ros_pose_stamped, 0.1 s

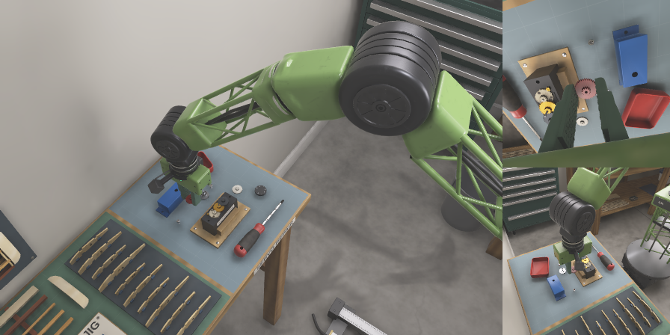R 984 1 933, 0 0 -100, 97 -23 0, 24. Base. Camera 599 541 1886, 24 -57 -79, -93 -37 -1
pose: {position: {x: 0.9841, y: 0.0011, z: 0.9333}, orientation: {x: -0.783, y: -0.622, z: 0.001, w: 0.001}}
gripper: {position: 0.0241}
base: {forward: 0.0000, left: 0.0000, turn_left: 0.000}

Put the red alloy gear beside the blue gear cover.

pose: {position: {x: 1.0011, y: 0.0046, z: 0.8936}, orientation: {x: -0.783, y: -0.622, z: -0.001, w: 0.000}}
gripper: {position: 0.0003}
base: {forward: -0.0002, left: 0.0001, turn_left: 0.000}
